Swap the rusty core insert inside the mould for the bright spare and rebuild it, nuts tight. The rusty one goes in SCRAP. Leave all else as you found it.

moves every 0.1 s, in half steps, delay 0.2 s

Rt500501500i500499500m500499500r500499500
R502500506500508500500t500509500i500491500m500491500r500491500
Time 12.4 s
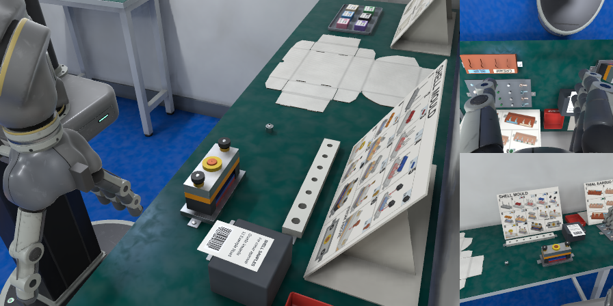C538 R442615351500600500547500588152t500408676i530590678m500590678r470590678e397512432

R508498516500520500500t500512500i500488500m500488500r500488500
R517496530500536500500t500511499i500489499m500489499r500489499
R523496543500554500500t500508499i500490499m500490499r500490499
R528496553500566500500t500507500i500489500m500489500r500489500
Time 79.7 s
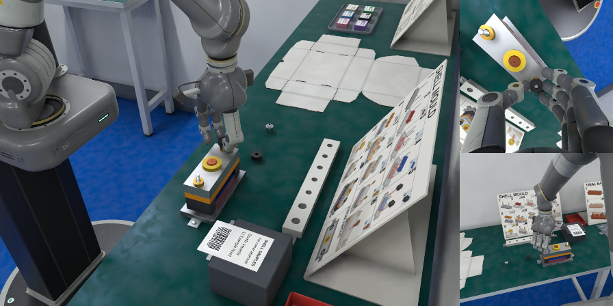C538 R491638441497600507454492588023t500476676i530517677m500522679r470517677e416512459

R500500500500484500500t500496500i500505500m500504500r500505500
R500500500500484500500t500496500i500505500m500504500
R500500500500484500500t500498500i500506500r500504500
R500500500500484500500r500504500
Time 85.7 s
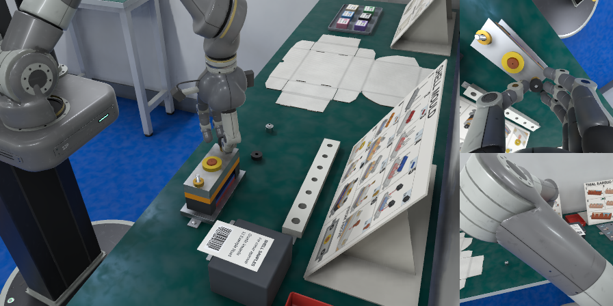C538 R491638441498600508477492597025t500475676i530521678m500523678r470521678e437543513

Ri500493498m500487496r500493498
Rt500517494m500486496
Rt500515495i500499500r500499501
R500500504502484502500t500513496i500501501m500487496r500501501
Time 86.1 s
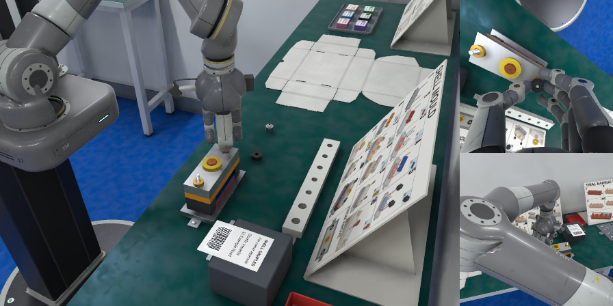C538 R491638440500600507492493599022t500479674i530511675m500524678r470511674e440550517

R500500504502440502500t500511496i500503501m500490497r500503501
R500500504500400500500t500508497i500504501m500491498r500504501
R498500504500384500500t500506498i500504501m500493498r500504501
R498500504500382500500t500505498i500504501m500492498r500504501
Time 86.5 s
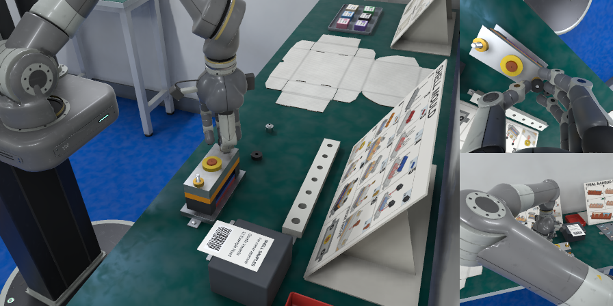C538 R491638440497600508463492592022t500478675i530512675m500524678r470513675e438542512

R498500502500382500500t500506498i500502501r500502501
R498500502500382500500t500509497i500500501m500491497r500500501
R498500504500382500500t500512496i500498499m500491497r500498499
R498500504500382500500i500498499r500498499
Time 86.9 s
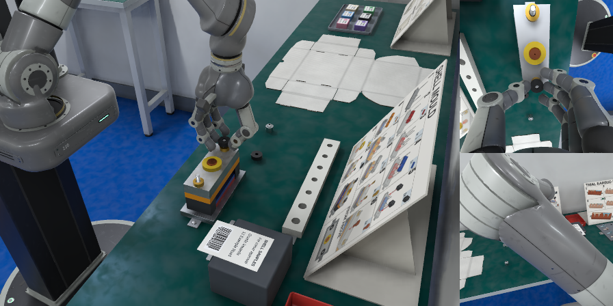C538 R491638440492600502405492529023t500477675i530516676m500523678r470516676e431530502

R496500502500382500500t500511497m500491498
R496500500500382500500
R496500500500382500500t500510497
R494500500500382500500t500509497m500492497
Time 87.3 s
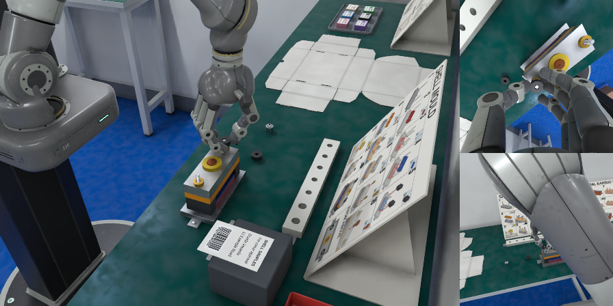C538 R492638441493600496417492445022t500477675i530514676m500523678r470515676e423521490

R496500498500382498500t500508498i500501501m500492498r500501501
R496500496500382498500t500507498m500493498
R496500496500386500500i500501501r500501501
R498500496500392500500t500506498i500501500m500494498r500501500
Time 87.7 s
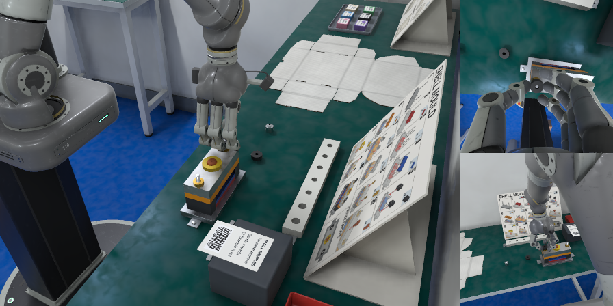C538 R491638441499600492490492401022t500477676i530515676m500523678r470515676e415514478

R500500496500396498500t500505498i500502500m500495498r500502500
R500498496500400498500t500504499m500496499
R500498496500404500500m500495499
R502498498500406500500t500507498i500499500m500493498r500499500
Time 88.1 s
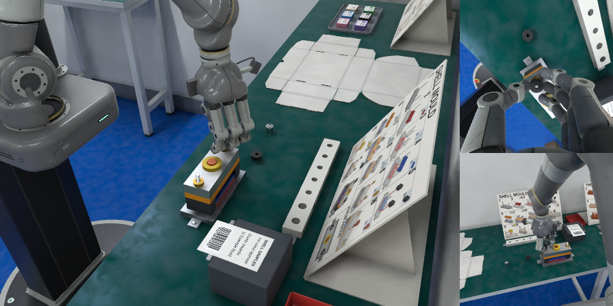C538 R491638441505600494565492424023t500477676i530516677m500523678r470517677e411511469

R502498498500408498500t500510497i500497500m500491498r500497500
R502498498500410498500
R502498498500412498500t500509497
R504500498500414498500t500505498i500501500m500493498r500501500e504500494
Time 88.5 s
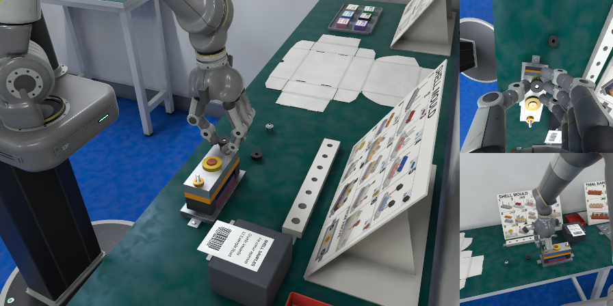C538 R491638441507600499598493484022t500478676i530515677m500523678r470516677e410511465

R504500498500414500500t500503499i500502500m500494498r500502500
R504498500500414500500t500502500i500503501m500495499r500503501
R502498500500414500500t500502500
R502500500500412500500t500503499m500495499
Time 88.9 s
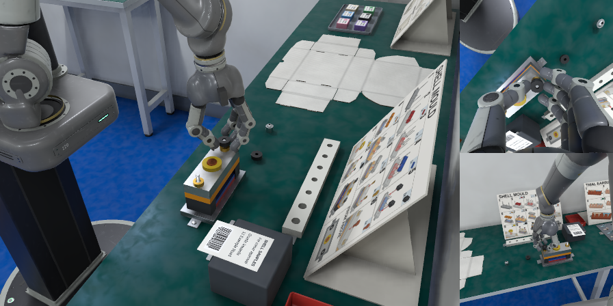C538 R491638441507600504588492548023t500477676i530516677m500523678r470516677e411511463

R502500500500412500500t500502499i500501500m500496499r500501500
R502500500500410500500i500501500r500501500
R500500500500408500500m500497499
R500500500500406500500m500496499
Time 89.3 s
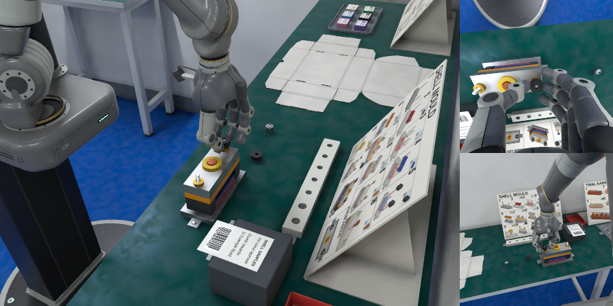C538 R491638441503600507538492592023t500476676i530517678m500523678r470518678e413511461

R502500500500404500500t500505499e516506500
R502500500500412500500t500503499m500497499
R500500500500442500500t500501500m500499500
R500500500500470500500t500499500i500501500m500501500r500501500
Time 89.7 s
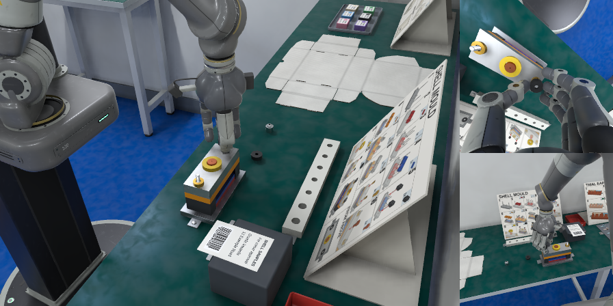C538 R491638441498600507468492594023t500476676i530518678m500523678r470518678e416512460

R500500500500482500500t500497500i500503500m500503500r500503500
R500500502500484500500t500496500i500504500m500504500r500504500
R500500500500484500500t500495500i500507500m500504500r500506500
R500500500500484500500i500506500m500502499r500505500
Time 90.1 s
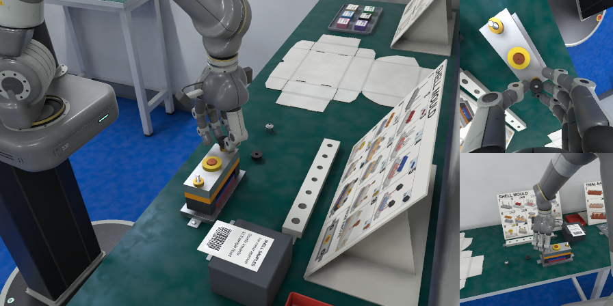C538 R491638441496600506446492584027t500474676i530519678m500525679r470520678e416513459

R500500500500484500500t500499499i500505500r500504500
R500500500500484500500
R500500500500484500500
R500500500500484500500
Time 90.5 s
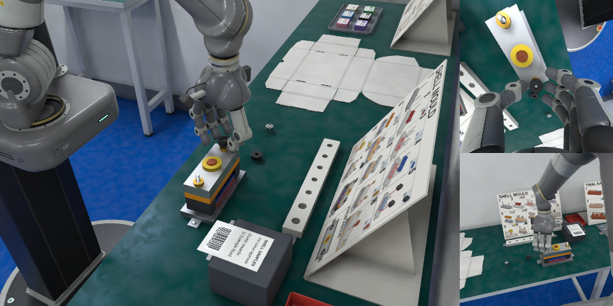C538 R491638441495600506436492576033t500471676i530526678m500527678r470526678e417513459

R500500500500484500500
R500500500500486500500m500499500e500500488
R500500500500486500500e497500474
R500500498500486500500e495500470
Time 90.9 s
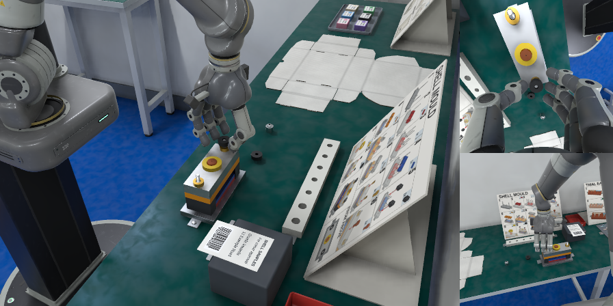C538 R491638441494600505426492567033t500471675i530527678m500527678r470526678e417513458

hold
hold
hold
hold
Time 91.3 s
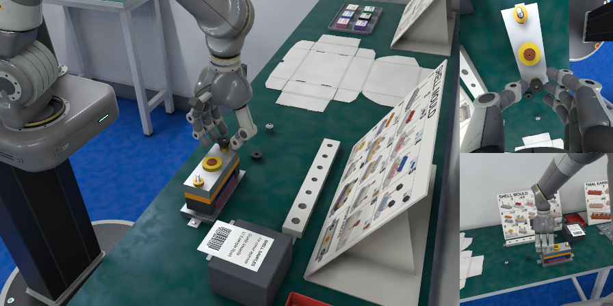C538 R491638441494600505422492562032t500471675i530527678m500527678r470526678e416513454

R498498498500544500500
R498498500500588500500
R498498500500602500500
R500498500500602500500
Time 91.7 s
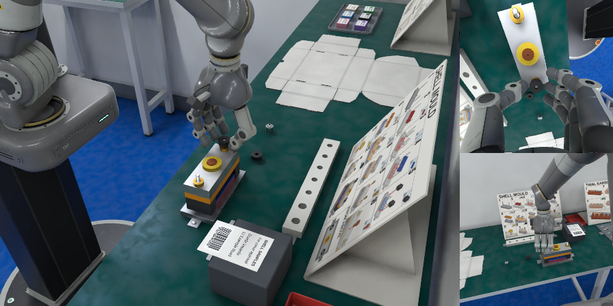C538 R491638440495600506438492578032t500471675i530527678m500527678r470526678e415512455

R500498500500598500500
R498498500500594500500
R498500500500592500500
R500500500500590500500
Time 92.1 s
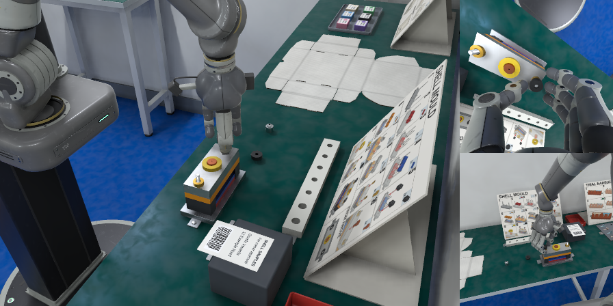C538 R491638441500600508510492599032t500471675i530527678m500527678r470526678e412511456

R500500500500590500500
R498500500500588500500
R498500500500586498500
R498500500500584500500
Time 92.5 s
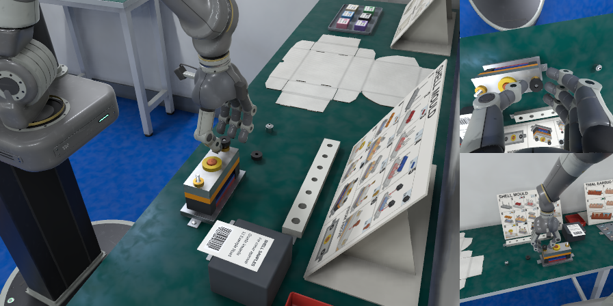C538 R491638441505600506572492569032t500471675i530527678m500527678r470526678e410511458

R500500502500584500500
R500500502500586500500
R500498502500584500500
R500498500500584500500
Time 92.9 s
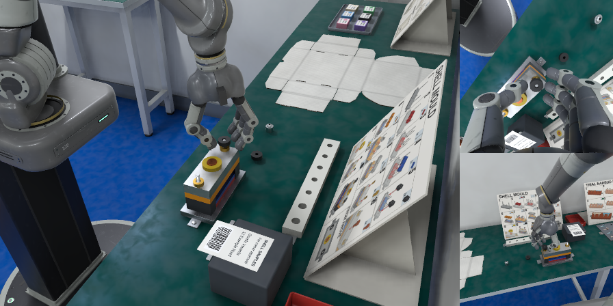C538 R491638441508600501599492511032t500471675i530527678m500527678r470526678e408510459

R500500500500586500500
R500500500500586500500
R502500502498586500500e509502518
R502500502498588500500
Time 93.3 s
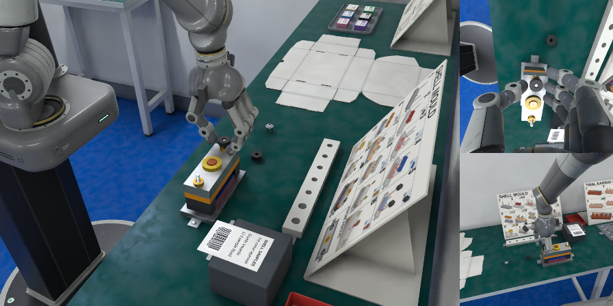C538 R491638441507600496585492448032t500471675i530527678m500527678r470526678e409510461

R500500502500590500500
R500500498500594500500
R500500500500596500500
R502500502500600500500
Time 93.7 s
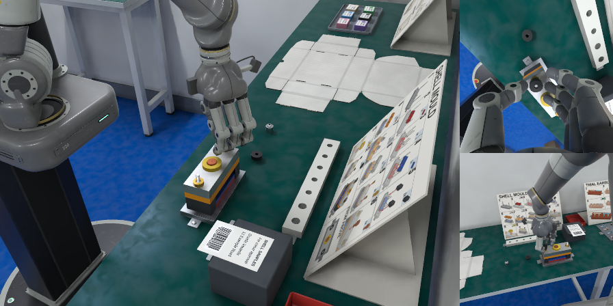C538 R491638441503600493533492406032t500471675i530527678m500527678r470526678e412511464

R500500500500604500500
R502500500500606500500
R502500498500608500500e523510523
R500500500500612500500
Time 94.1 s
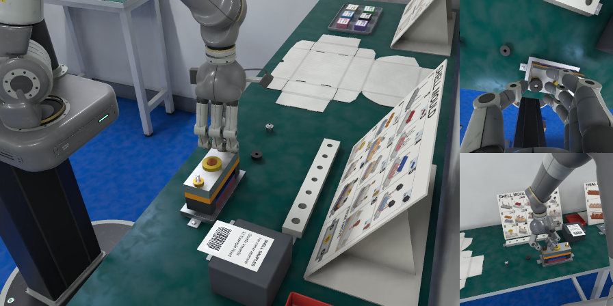C538 R491638441497600493457492410032t500471675i530527678m500527678r470526678e416513467

R500500500500614500500
R500500498500614500500
R500502498500614500500
R500500498500616502500
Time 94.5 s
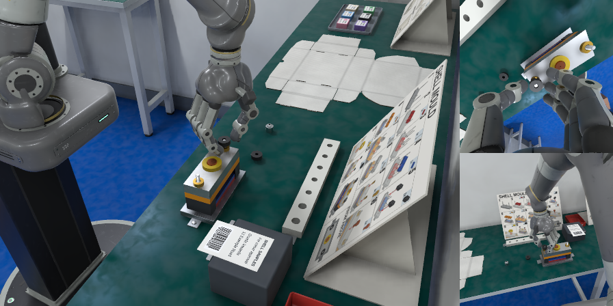C538 R491638441493600498404492475032t500471675i530527678m500527678r470526678e420515472

R500500498500610502500
R500500500500586500500
R498502500500560500500e509512536
R498502498500550500500e522528571
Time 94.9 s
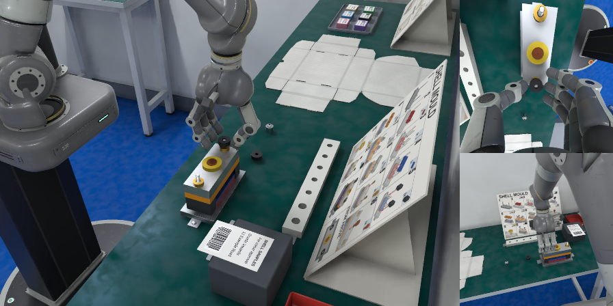C538 R491638441493600505417492556032t500471675i530527678m500527678r470526678e422516476

R500502500500548500500e531542595
R500500500498546500500t500504500i500496500m500496500r500496500e535554599
R498500500500546500500e539562595
R500502500500544500500i500496500r500496500e543572589
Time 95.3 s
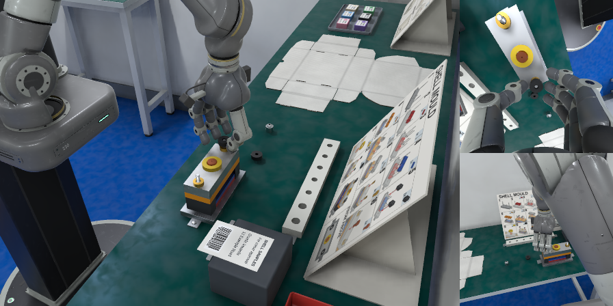C538 R491638441496600507446492583032t500471675i530527678m500526678r470526678e428525494

R500502500500544500500t500504500i500496500m500496500r500496500e545584583
R498502500500544502500t500506498i500497499m500497499r500498499e546596577
R500502500500538500500t500521492i500491497m500490497r500491497e544592561
R500502500502522500500t500533484i500484494m500483494r500484494
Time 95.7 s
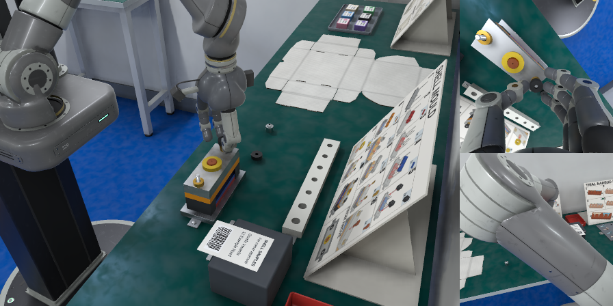C538 R491638441498600507478492597025t500475676i530522678m500523678r470521678e437543513

R498500500502506500500t500530485i500487495m500483494r500487495e508516506
Rt500528487i500491497m500480493r500491497
Rt500521491i500499500m500481494r500499500
R498500506500484502500t500515495i500504503m500484496r500504503
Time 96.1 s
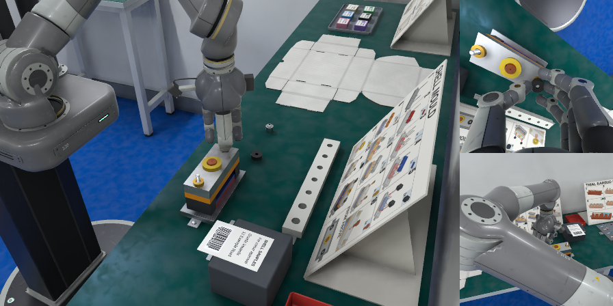C538 R491638440500600508491492599021t500481674i530507672m500525678r470507672e441550517

R498500506500440502500t500511496i500507503m500487496r500507503
R500500506500402500500t500508497i500507503m500489497r500507503
R498500506500386500500t500505498i500506502m500491498r500506502
R498500504500382500500t500503499i500505502m500493498r500505502e464430447
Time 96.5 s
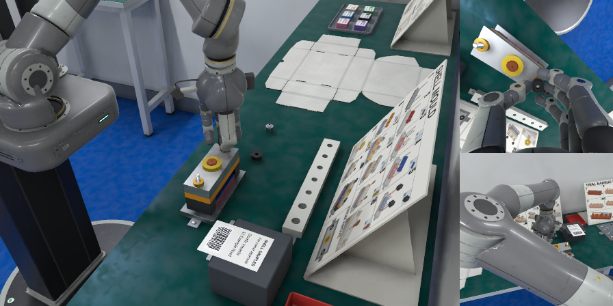C538 R491638440497600507463492592022t500479675i530511675m500524678r470511675e438543513

R498500504500382500500m500492498
R498500502500382500500t500507498m500492498
R498500502500382500500t500509497i500499500m500491498r500499500
R498500502500382500500m500492498
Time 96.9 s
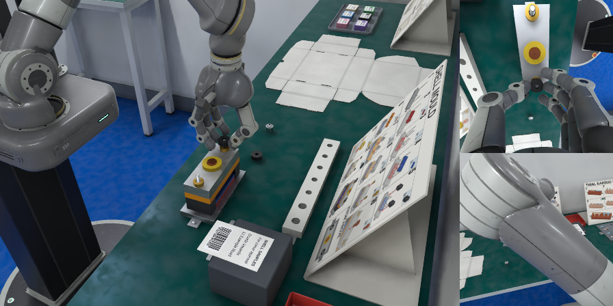C538 R491638441493600503405492530022t500477675i530516677m500523678r470516677e431530502

R496500500500382500500
R496502500498380500500
R496502500498382500500t500508498i500501500r500501500
R496500498500382500500t500507498m500493498
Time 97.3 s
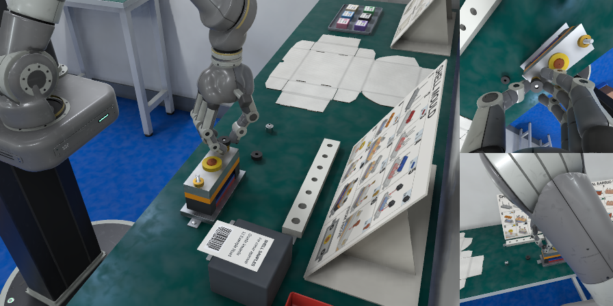C538 R491638441493600496417492445022t500477675i530515677m500522678r470515677e423520490

R498500498500382500500
R498500498500382500500
R498500498500386500500t500508498
R498500496500392498500
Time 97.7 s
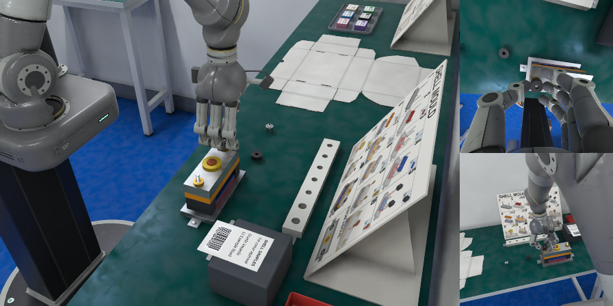C538 R491638441499600492490492401022t500477675i530516677m500522678r470516677e416514478

R498500496500396498500
R500500496500400500500
R502500496500404500500
R502500496500406498500
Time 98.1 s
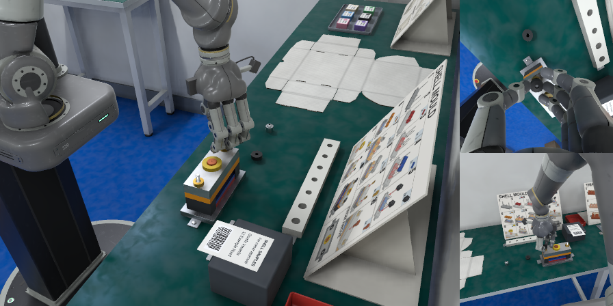C538 R491638441505600494565492424022t500478675i530516677m500523678r470516677e411511469

R502500496500408498500t500505498i500501500
R502500498500410500500t500505499r500501500
R502500498500412500500
R504500498500412498500e504502494
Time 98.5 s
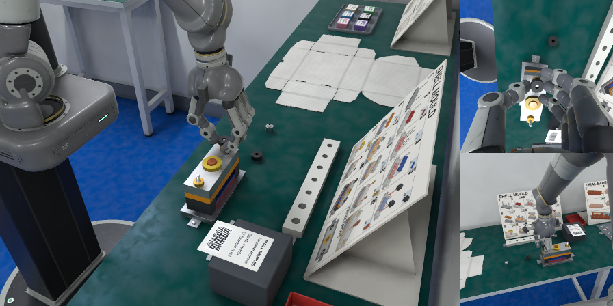C538 R491638441507600499598493483022t500478675i530517677m500523678r470516677e410510465

R504500498500412498500
R504500500500412498500t500505498
R504500500500412500500
R502500500500410500500
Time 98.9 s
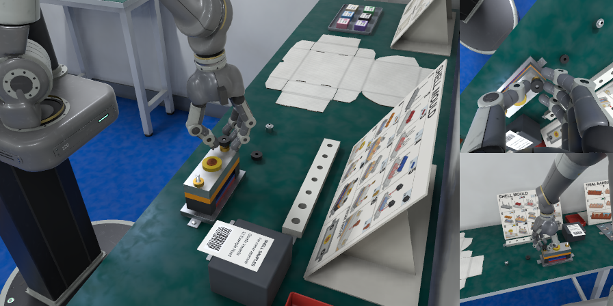C538 R491638441507600504588492547022t500478676i530517677m500523678r470517677e410511463

R504500500500408498500t500506498i500499500m500491497r500499500
R504500500500408498500t500507498m500490497
R502500502500406500500t500508498i500498500r500498500
R502500502500402500500
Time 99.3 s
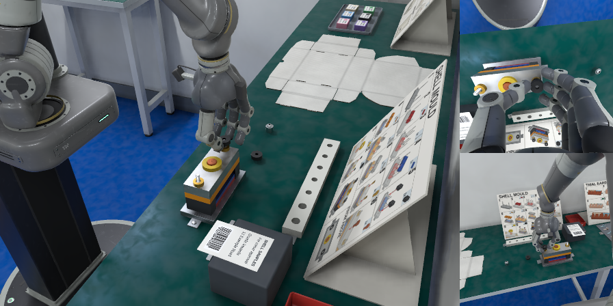C538 R491638440503600507539492592022t500478675i530517677m500523678r470517677e413512461

R502500502500400500500
R502500502500408498500t500506498i500501500m500492498r500501500e512504500
R500500504500440498500t500504499i500502500m500493498
R500500504500470500500t500503499m500494498r500502500
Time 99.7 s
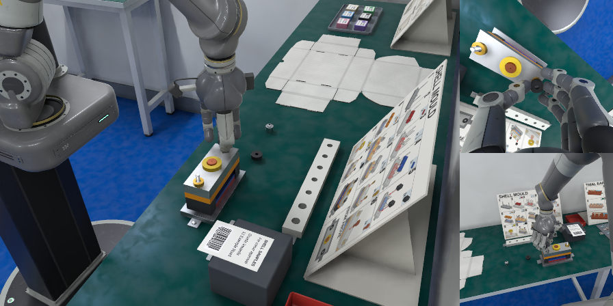C538 R491638440497600508469492595022t500478675i530516677m500523678r470515677e416512460

R500500502500480500500m500493498
R500500502500482500500t500506498
R500500502500482500500t500509498i500499500m500492498r500499500
R500500502500482498500t500511496i500498499m500491497r500497499
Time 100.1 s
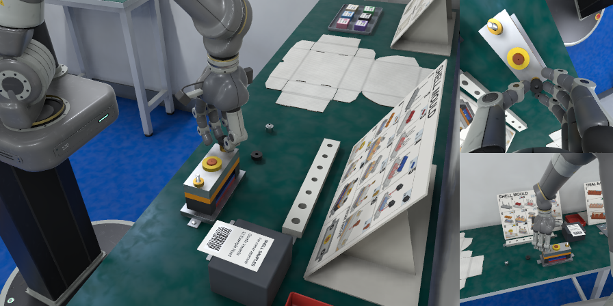C538 R491638440495600507447492584022t500477676i530517677m500522678r470517677e417513460

R500500502500482498500
R498500502500482500500t500509497i500499500r500499500
R500500502500482500500
R498500502500482500500t500508497
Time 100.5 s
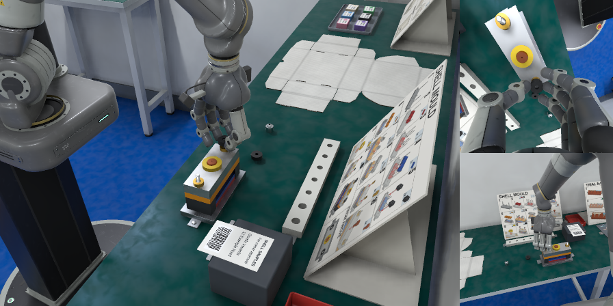C538 R491638440495600506437492577022t500478675i530516676m500523678r470515676e417513459

R498500502500480500500t500507498
R500500502500480500500m500492497r500501500e496500488
R498500502500482500500m500492498e493498474
R498498502500484498500i500501500e491496470
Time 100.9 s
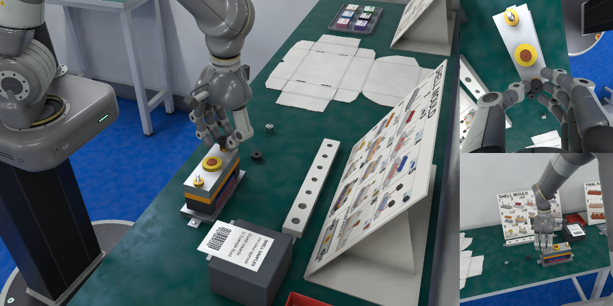C538 R491638440494600506427491568022t500477675i530516677m500522678r470515676e417513458

R500490502500490498500
R498480502
R500472502e482496493
R500470500e482496491
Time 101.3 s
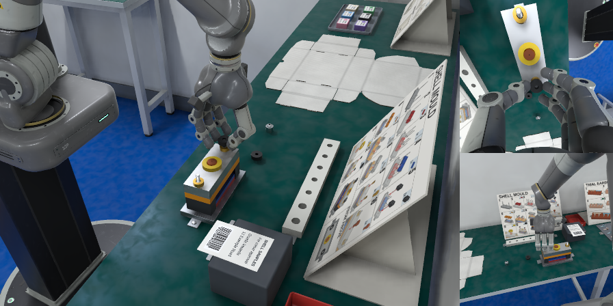C538 R491637440493600505422491562022t500476676i530516677m500522678r470516676e416512454

R500480500t500506498m500498500
Rt500496502i500504502m500504502r500504502
Rm500505502
Ri500503501
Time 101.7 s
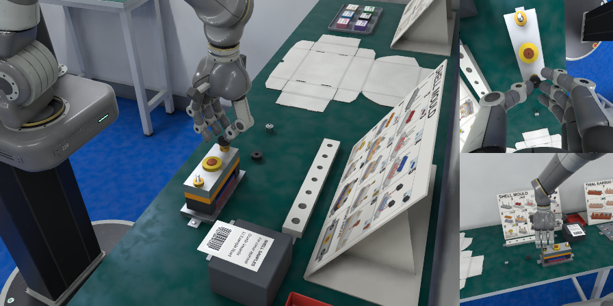C538 R491633441494600505422492562010t500483674i530517677m500516677r470516677e413512453

R500500500500506500500t500494500i500505500m500506500r500505500
R500500500500530500500t500491500i500508500m500508500r500508500
R500500498500558500500
R500500498500580500500t500495500
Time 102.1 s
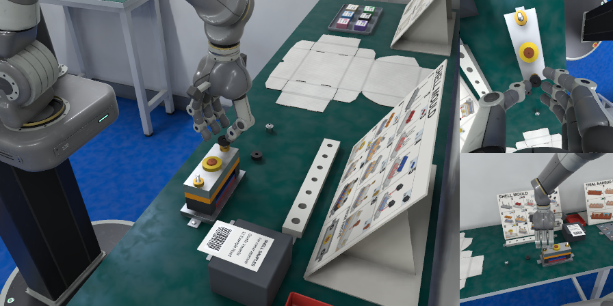C538 R491633441494600505425492566022t500476676i530522678m500522678r470522678e413512453

R500502500500594500500
R498502500500596500500
R498500500500594500500
R498500500500594500500
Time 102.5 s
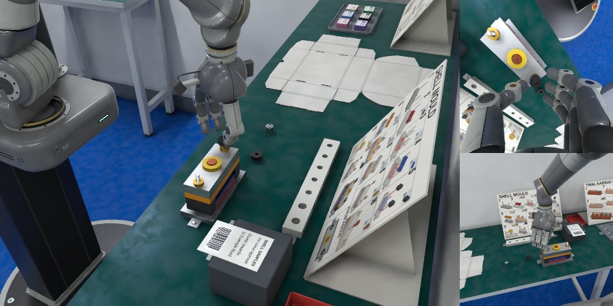C538 R491633441498600508479492597034t500470676i530528678m500527678r470527678e411511454

R500500500500590500500
R498502500500588500500
R498502502500588500500
R500500500500586500500
